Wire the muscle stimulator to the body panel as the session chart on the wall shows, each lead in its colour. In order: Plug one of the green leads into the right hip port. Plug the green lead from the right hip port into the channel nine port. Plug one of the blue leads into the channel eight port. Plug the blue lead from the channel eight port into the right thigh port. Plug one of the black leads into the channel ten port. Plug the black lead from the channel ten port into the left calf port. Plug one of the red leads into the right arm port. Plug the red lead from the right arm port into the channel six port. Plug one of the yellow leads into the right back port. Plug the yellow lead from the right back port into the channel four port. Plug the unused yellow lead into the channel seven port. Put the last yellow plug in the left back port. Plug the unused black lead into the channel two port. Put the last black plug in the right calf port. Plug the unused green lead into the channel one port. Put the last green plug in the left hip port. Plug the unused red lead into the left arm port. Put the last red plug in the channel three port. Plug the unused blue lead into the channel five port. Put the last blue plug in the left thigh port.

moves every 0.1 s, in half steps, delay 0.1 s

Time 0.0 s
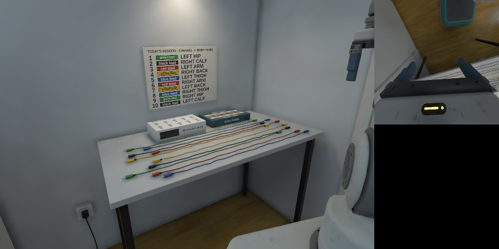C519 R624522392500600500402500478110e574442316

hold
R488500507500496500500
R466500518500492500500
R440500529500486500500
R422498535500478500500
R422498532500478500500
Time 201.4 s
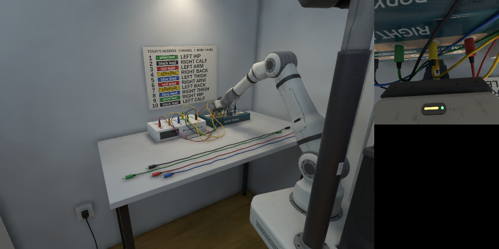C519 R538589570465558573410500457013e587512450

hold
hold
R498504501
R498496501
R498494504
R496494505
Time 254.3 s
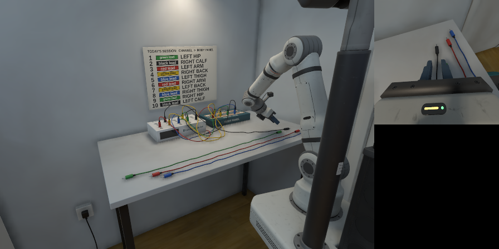C519 R622596513574565518524500403023e598501432

R528512507
R512504503
R503502500
hold
hold
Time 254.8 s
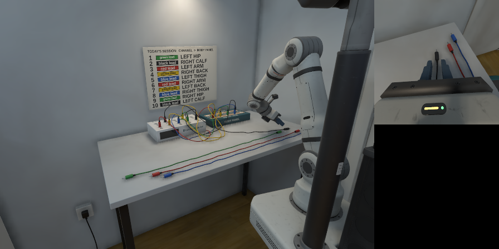C519 R626598514574564519524500403023e599501433

hold
R518510504
R539522509
R547534510
R541536509
R529530506
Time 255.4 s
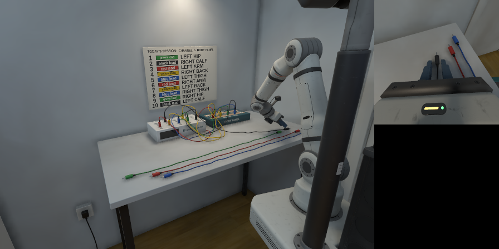C519 R633602516574564519524500403023e601503437

R521522505
R508510501
R503504500
hold
R500502500498500501477
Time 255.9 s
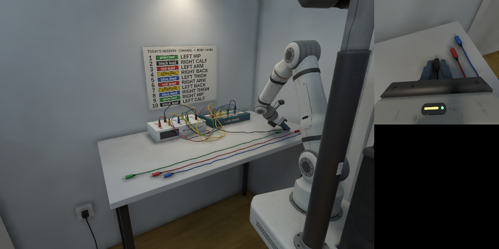C519 R636606517574564519524501403023e602504439

hold
hold
hold
hold
hold
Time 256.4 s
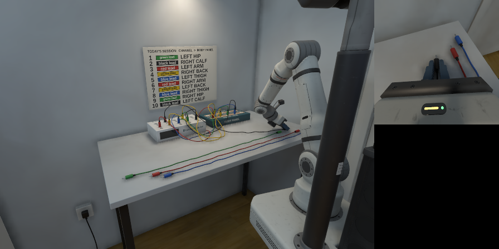C519 R636606517574564519524500403013e602504439

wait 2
R488484511
R473466524501504504500
R457448539508510514500
R453442544512516523500
R457442543514520529500
R462448540515520531500
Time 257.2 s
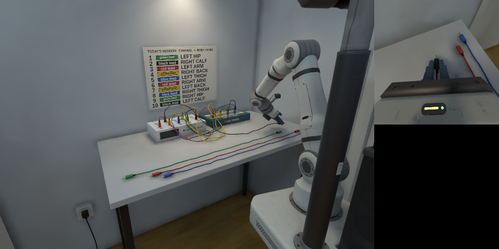C519 R628596524568571516516507402013e601503438

R467452536515520531500
R469452535515520531500
R470452537515522531500
R471454538515522531500
R471454538514520529500
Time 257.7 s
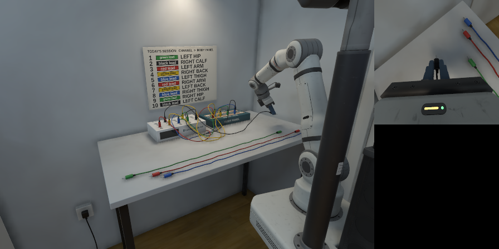C519 R620584534550585516493522403013e602503437

R471456538514520529500
R468456538515520531500
R468460541515522531500
R468464541515522531500
R466468542514520532500
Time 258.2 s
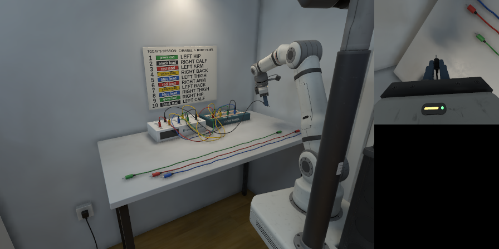C519 R612573543529594520469529409013e604504441

R466472542515520531500
R466474542515520531500
R463480542515522531500
R463484542515522531500
R462488543515520531500
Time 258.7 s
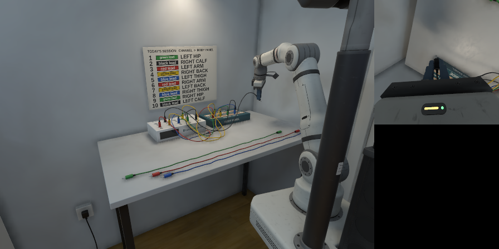C519 R603567554507596528446527421013e605507445

R463488544515520531500
R465492543515520531500
R465494543515522531500
R463494542515522531500
R463496542515520531500
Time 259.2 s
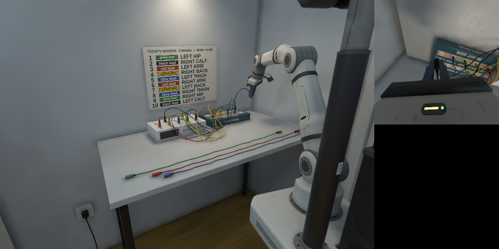C519 R593565565489591540426519436013e605509448

R465504540516520533500
R467516536516520533500
R471540531515520531500
R478562524513520528500
R489580513510514520500
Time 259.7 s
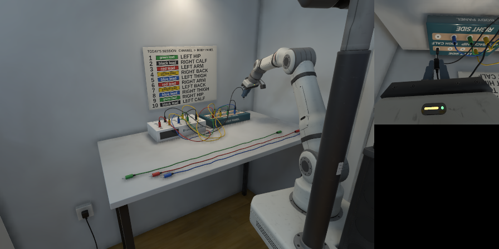C519 R585570574474580555413505451013e605510450

R498584504505508511500
R502570499
R502550499
R500526497
R500512500
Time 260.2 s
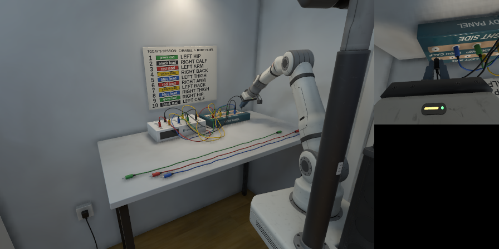C519 R584586575471576559410500456013e605512452

hold
hold
hold
R500506500
R498512501
R498516501
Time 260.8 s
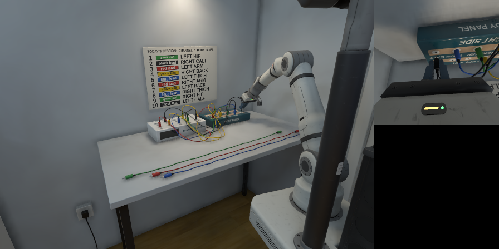C519 R584589575471576559410500456013e605512453

R500512500
R502510499
R500510500
hold
hold
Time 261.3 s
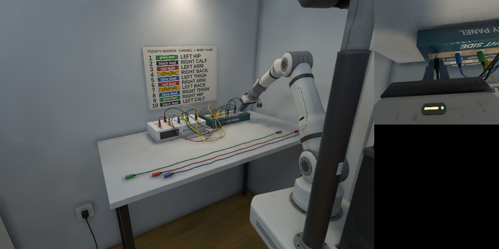C519 R584590575471575559410500456013e605513454

hold
R500516500
R500528500
R500534500
R500534500
R500532500
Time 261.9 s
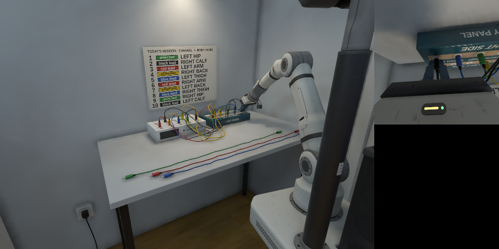C519 R584593575471575560410500456013e605513454

R500524500
R500516500
R500508500
R500502500
R500498500
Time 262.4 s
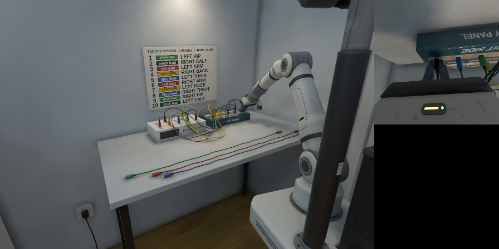C519 R584593575471575559410500456013e605513454

R500496500
hold
hold
R500496500500500500510
hold
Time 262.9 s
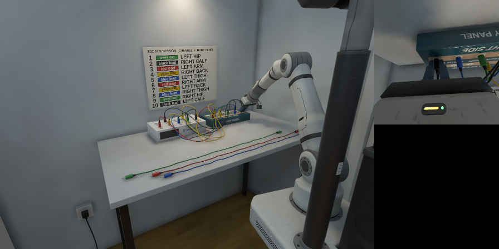C519 R584593575471576558410500456013e605513455

hold
hold
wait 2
R507478485
R513454471
R519424454
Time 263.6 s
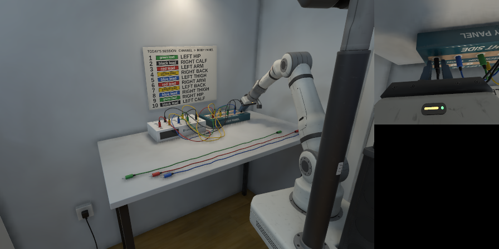C519 R585590574471576558410500456023e606511451

R512416445497502500500
R485430429492506503500
R455456414486510505500
R431484409480514507500
R423500408476516508500
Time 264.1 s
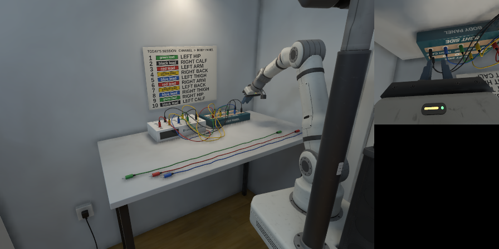C519 R580574554473579554408494462023e604501434

R418510409471518508500
R417512410470520510500
R417512410468522511500
R417512410468522511500
R417512410468522511500
